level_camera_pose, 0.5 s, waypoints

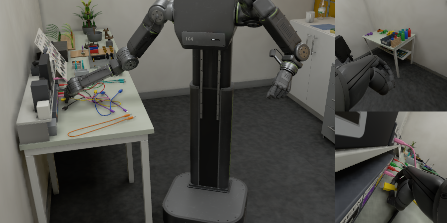R -579 815 1972, -41 90 16, -18 -25 95, 2, tips 10 30 88, 15 50 91, 6 38 53, -8 36 47, -18 35 42. L 355 566 1355, -49 87 10, 19 0 98, 0, tips 14 -36 90, 16 -46 91, 5 -37 57, -8 -35 51, -18 -34 46. Base. Camera 827, -1 41 91, 100 3 0
R355704743459590516482475595002t500500500i500500500m500500500r500500500l500500500 L589641589451587510519500598000t500500500i500500500m500500500r500500500l500500500 B500500500

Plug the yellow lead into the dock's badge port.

R355704743459590516482475595000t508520489i506476480r500499501 Lt500498499i500501499
